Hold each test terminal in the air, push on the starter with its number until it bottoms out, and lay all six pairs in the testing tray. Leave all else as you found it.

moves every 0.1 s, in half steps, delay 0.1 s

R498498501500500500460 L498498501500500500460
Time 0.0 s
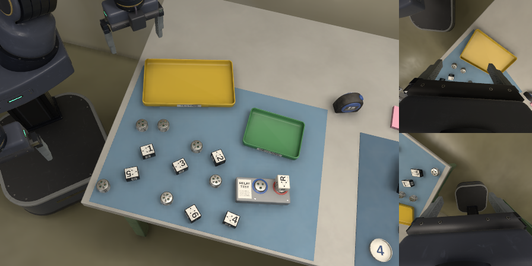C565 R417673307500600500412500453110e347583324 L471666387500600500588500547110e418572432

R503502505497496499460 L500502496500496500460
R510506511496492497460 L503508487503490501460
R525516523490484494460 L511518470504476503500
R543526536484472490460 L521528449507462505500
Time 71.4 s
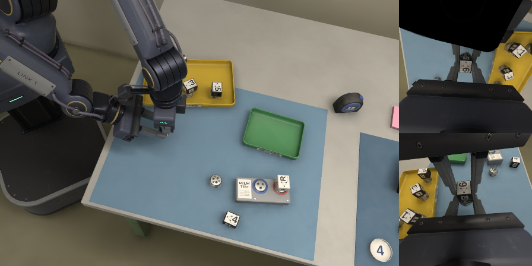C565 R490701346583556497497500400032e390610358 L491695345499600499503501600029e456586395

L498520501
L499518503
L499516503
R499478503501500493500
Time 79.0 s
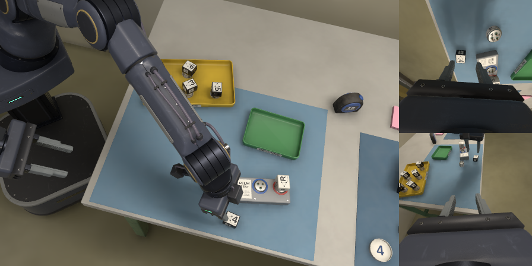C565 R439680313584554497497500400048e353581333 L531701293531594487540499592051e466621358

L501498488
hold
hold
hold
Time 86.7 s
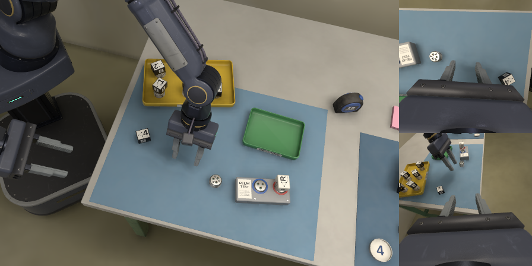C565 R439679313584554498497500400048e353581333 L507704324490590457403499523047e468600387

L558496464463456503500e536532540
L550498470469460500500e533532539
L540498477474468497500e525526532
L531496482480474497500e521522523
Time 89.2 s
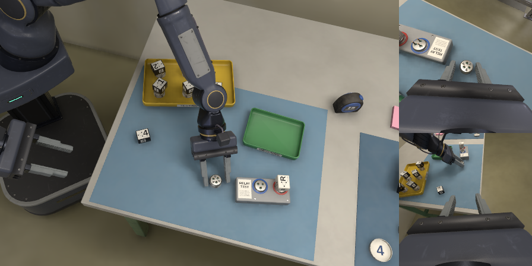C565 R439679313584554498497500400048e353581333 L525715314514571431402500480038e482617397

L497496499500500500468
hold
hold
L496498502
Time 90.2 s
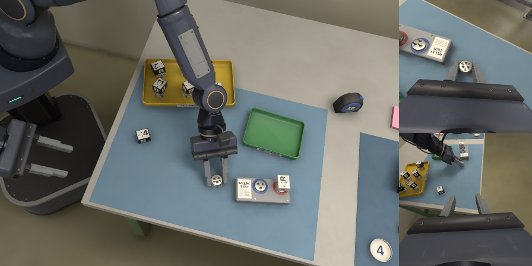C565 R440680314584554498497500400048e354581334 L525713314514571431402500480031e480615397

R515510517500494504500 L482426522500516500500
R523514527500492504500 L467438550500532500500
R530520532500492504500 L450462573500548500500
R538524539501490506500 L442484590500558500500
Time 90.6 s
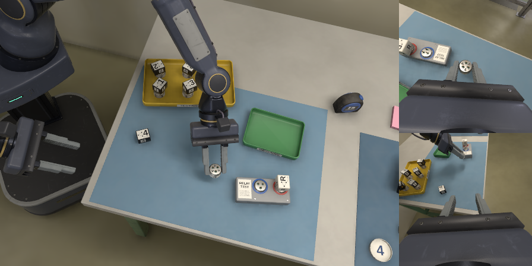C565 R444682318582557501501500400048e358583334 L520701321503571430400500496031e476605404

R542528544499486507500e538524503 L439494592501562502500
R548532550500484509500e542530503 L438496594501562502500
R556536557498482510500e547536499 L439498596500562500500
R559538560498482510500e546540488 L442498590498558501500
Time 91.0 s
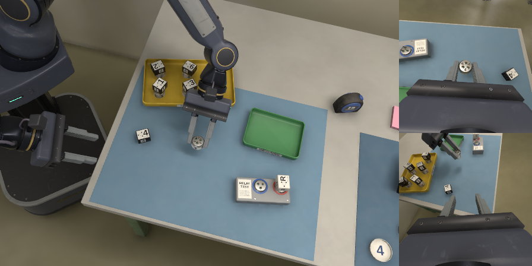C565 R454689328578562509511500401048e366589334 L508700340474571435407500537031e475604411

R560540561498482510500e543548478 L448498583501552502500
R558540560498484510500e539552471 L456498572501546502500
R550532551498486510500e534548478 L466498557500536500500
R541524540499488507500e535536507 L475498540500526500500
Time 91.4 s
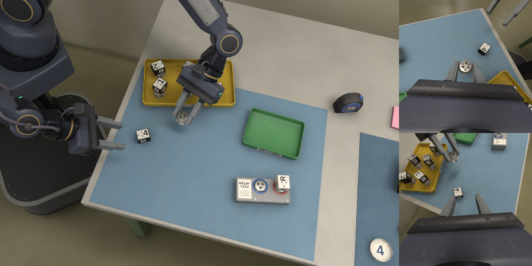C565 R466698340572568517523500403048e374599330 L498699355453571447425500566031e475604414

R530520532498490505500e536522536 L484498526500516500500
R516512523497494504500e528512537 L492498511
R510506515499496503500
hold
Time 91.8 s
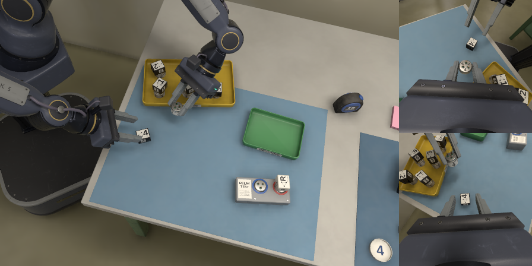C565 R472701346568571520529500404048e380602336 L496699360448571452432500573031e475604415

hold
hold
R498510501
R501522502
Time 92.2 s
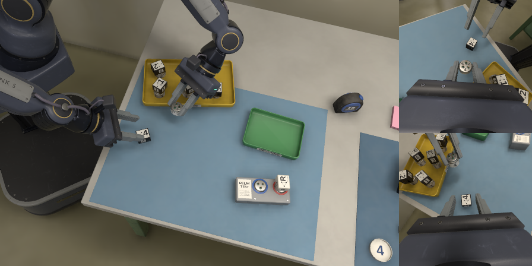C565 R473702346567571521529500404048e380603336 L496699360448571452432500573031e475604415

R500534504
R498538505
R496536502 L496498502
R497528499
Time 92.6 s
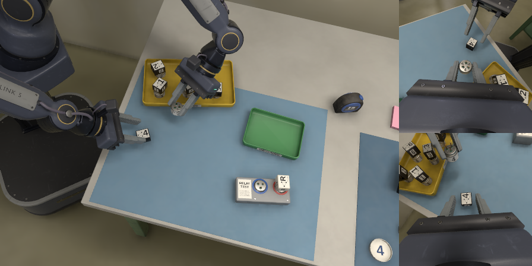C565 R473709347567571521529501404048e382609330 L496699360448571452432500573031e475604415

R496518502
R496512502
Re504506498
hold
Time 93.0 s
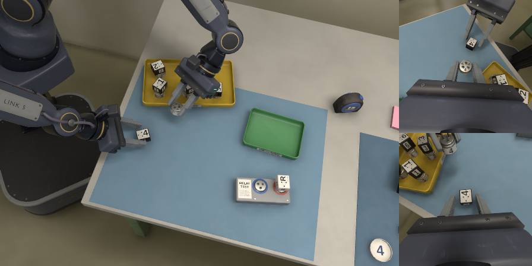C565 R473713347567571521529501404048e383612328 L496700360448571452432500573031e475604415

hold
R496500502500500500460
R496498502499500498460
R496498502499500498460
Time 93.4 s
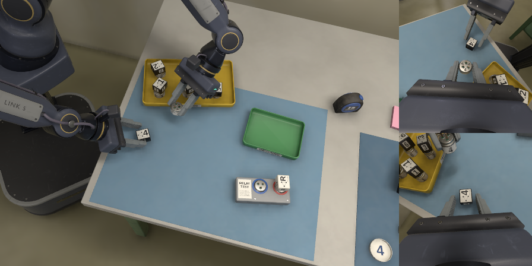C565 R473713347567571521529500404048e383612328 L496700360448571452432500573031e475604415

hold
hold
R498498501500500500465
hold
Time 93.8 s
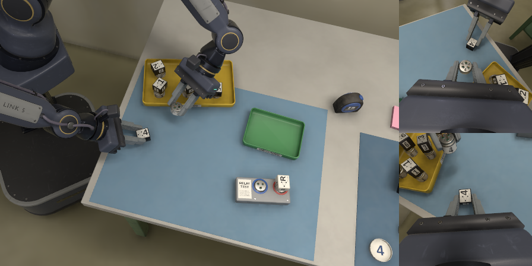C565 R473713347568571521529500404030e383612327 L496700360448571452432500573031e475604415

hold
hold
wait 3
R496488502
R496474502 L497498499
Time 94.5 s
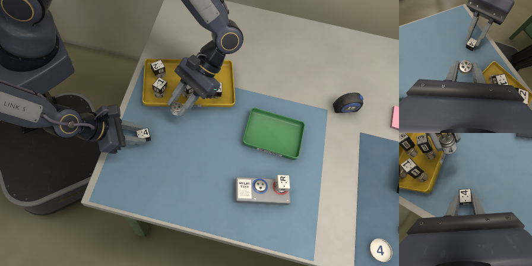C565 R473713346568571521529500404030e382611328 L496700360448571452432500573031e475604415

R499450503500498500500 L495498498
R505428504500494500500 L492498497
R520416512500484500500 L491496496
R534416519500474500500 L491498496
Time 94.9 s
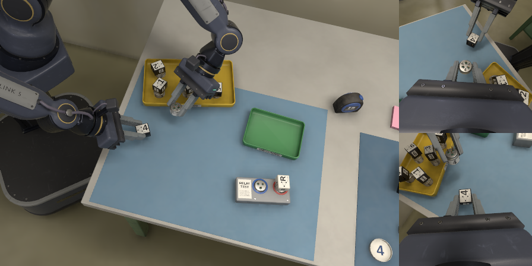C565 R475701347567571523532500405030e381602340 L495700359448571452432500573031e475604415

R544426520500466500500 L493498495
R546440519500464500500 L494498496
R544452520500466500500 L494498496
R540462522500470500500 L494498496
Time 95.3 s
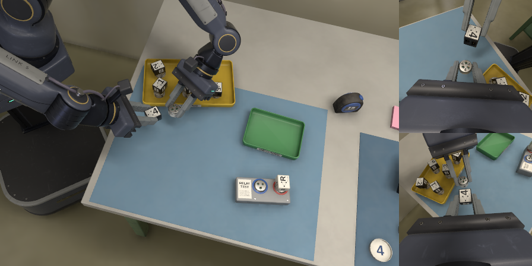C565 R484687351559571538554500416030e385605348 L494700358448571452432500573031e475604414

R538474526500478500500 L494498496
R533486526501486497500 L495496498
R528496524501492497500 L495496498
R518504518
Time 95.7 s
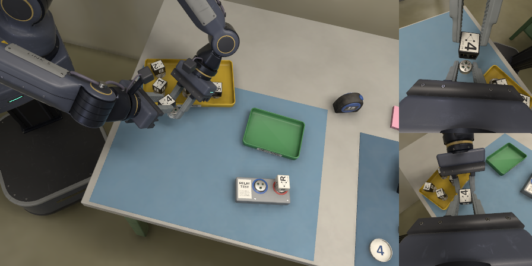C565 R492683356553571546566500425030e390613349 L493699357448571452432500573031e474603414

R511504512 L496498500
R506502508
hold
R499500503
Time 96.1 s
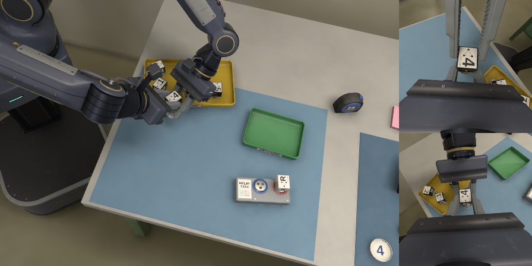C565 R495684359553571547566500425030e392616350 L493699357448571452432500573031e474603414

hold
hold
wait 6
R496502502498500501500
R496506502
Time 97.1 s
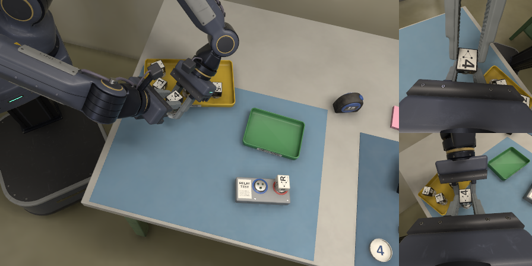C565 R495684359553571547566500425030e392616350 L493699357448571452432500573031e474603414

R496510502
R496514502
R496518500
R496522500
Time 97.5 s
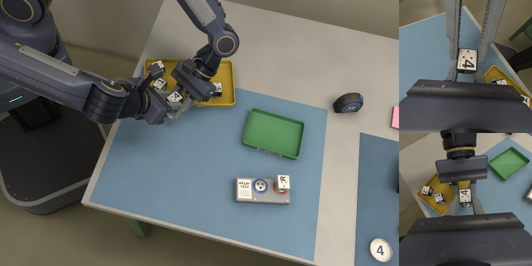C565 R495685359553570547566499425030e392616350 L493700357448571452432499573031e475604414

R496524500
R494526501
R499510503
R498504501
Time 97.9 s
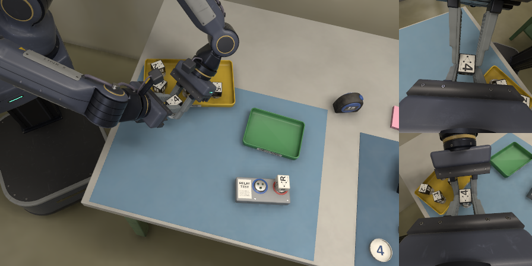C565 R494690359552571546566500425030e393618350 L493699357448571452432500573031e474603414

R498504501
hold
hold
R496498500
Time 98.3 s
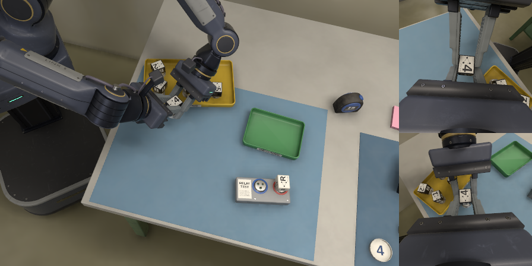C565 R494690359553571546566500425030e393618350 L493699357448571452432500573031e474603414

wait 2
R498504501
R498510501
R496516502
R496516502
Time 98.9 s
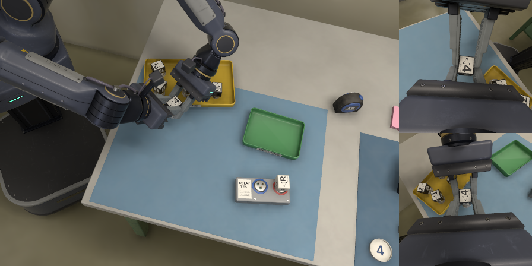C565 R495692359553571546566500425030e393619349 L493700357448571452432500573031e474603414

R496520500
R496524500
R496524500
R496524500
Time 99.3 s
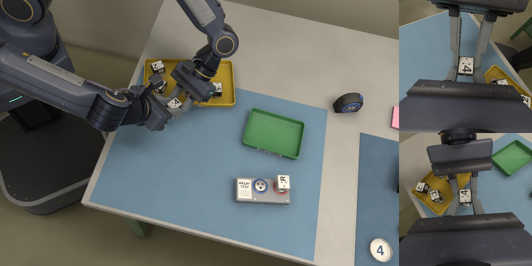C565 R495693359553570547567500425030e394620349 L493701357449572452432500573031e475604414

hold
hold
hold
R496506500
R496494500
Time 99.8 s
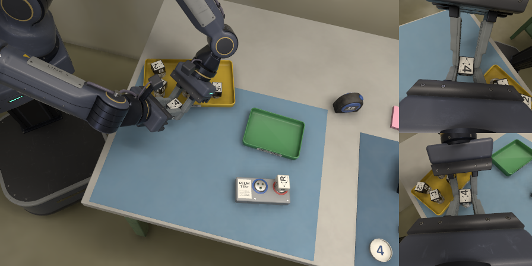C565 R495694359553570547567500425030e394620349 L493701357449572452432500573031e475604414

R496488502e499498498
R496486502e498498496
R496488502
R496488502 L498500501
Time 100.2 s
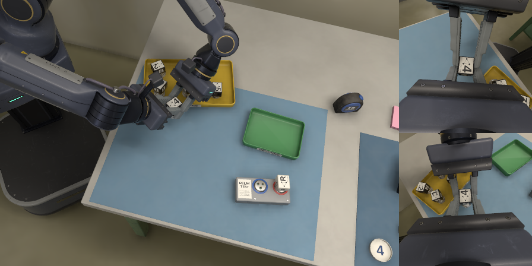C565 R494692359553571546566500425030e393619349 L493699357448570452432500573031e474603414

hold
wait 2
R496492502502500499519
hold
hold
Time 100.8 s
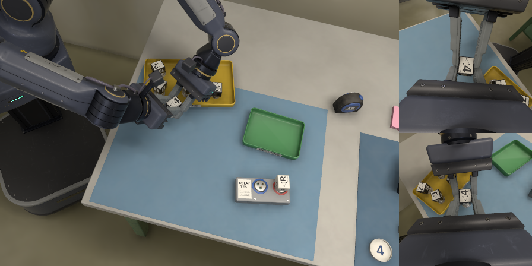C565 R494691359553571546566500425030e393619349 L493699357448570452432500574031e474603414

hold
R496498500
hold
R493494495 L499498503
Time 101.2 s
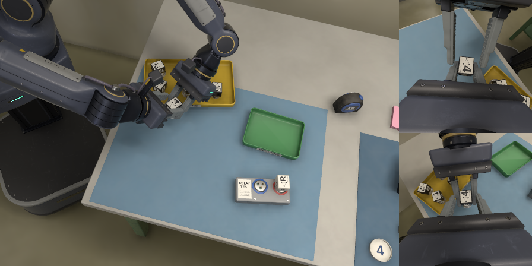C565 R494691359553571547566500425049e393618349 L493700357448571452432500573031e474603414

R483484488 L504498507
R475474481 L507498510
R467466474 L511498512
R466464473 L516498519500496500500
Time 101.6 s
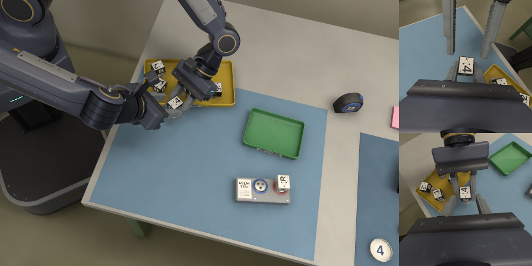C565 R491687356553571547566500425049e390613347 L494700358448571452432500573031e475604414

R471468479 L522496529500490500500
R482472487 L533496546500478500500
R489468492 L548496568500464500500
R494468496 L559498585500452500500e489496553
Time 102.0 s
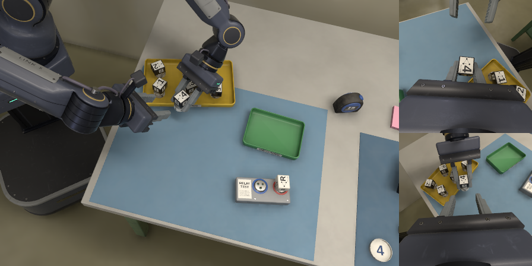C565 R487681352553571547566500425049e386607346 L500699366454571447425500566031e474604419

R496476500 L565498593500446500500e488498556
R496488502 L564498591502448499500
R496494502 L563498589502450499500
L558504583500452500500
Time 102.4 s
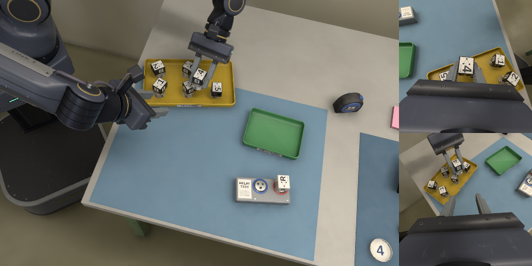C565 R486677351553571546566500425049e386606346 L514699385476571434406499533031e471603429

L550514576500458500500
L539530559499468498500
L524544537501480497500
L509550518500490500500
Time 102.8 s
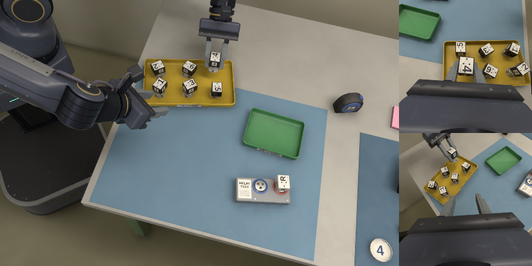C565 R486677351553571547566500425049e385606346 L524704399495571430400500507031e472607435

R497498499 L501544506500496500500
L499534503
L497522499
L497510499502500499512
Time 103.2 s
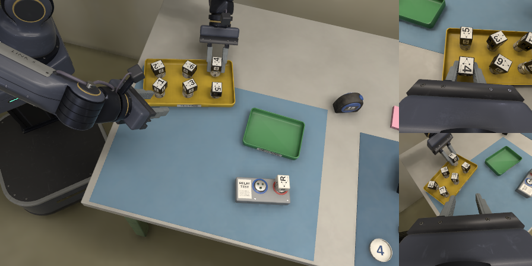C565 R486677351553571547566500425049e386606346 L525713400497571430400499504031e475612436

hold
L496498502500500500500
hold
hold
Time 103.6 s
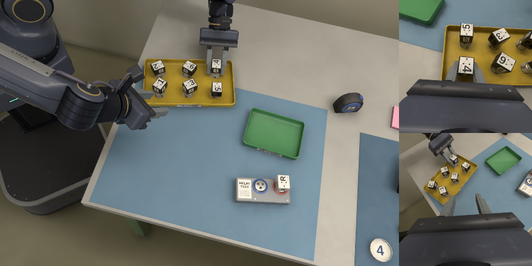C565 R486677351553571547566500425049e386606346 L524714400497571430400499504040e475612436

hold
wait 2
L498486501500500500504
L498470501
L497446499
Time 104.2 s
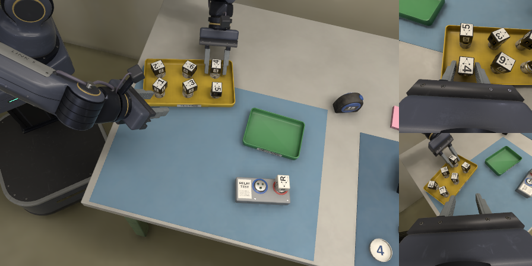C565 R486677351553571547566500425049e386606346 L525712400497571430400499504043e474611435

L497426499
L498414501
L498414501
L496426500
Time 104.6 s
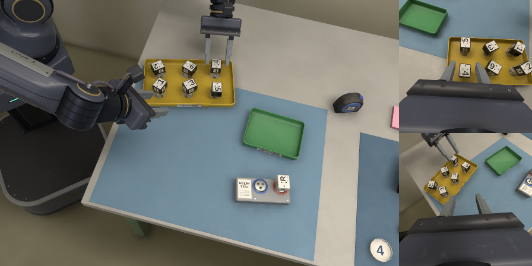C565 R486677351553571547566500425049e386606346 L525697400497571430400500504047e468601433

L496442500
L498462501
L498476501
L498488501
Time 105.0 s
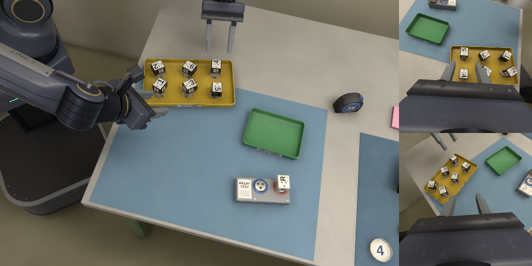C565 R486677351553571547566500425049e386606346 L525687400497571430400499504047e465596432

hold
hold
hold
hold
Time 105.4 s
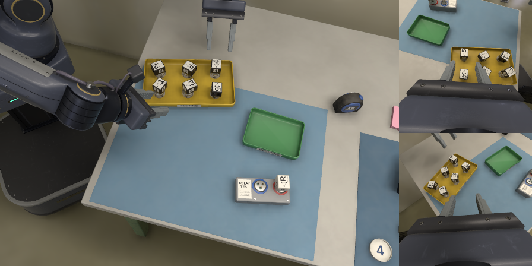C565 R486677351553571547566500425049e386606346 L525686400497571430400499504047e465596432

hold
hold
hold
hold
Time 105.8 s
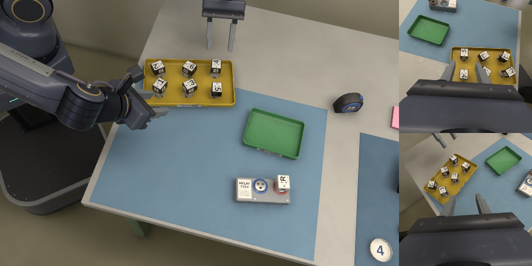C565 R486677351553571547566500425049e386606346 L525686400497571430400499504047e465596432

hold
hold
hold
hold
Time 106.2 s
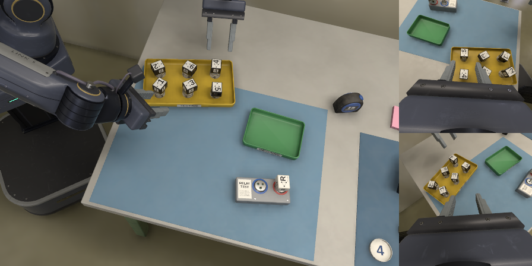C565 R486677351553571547566500425049e386606346 L525686400497571430400499504047e465596432

done
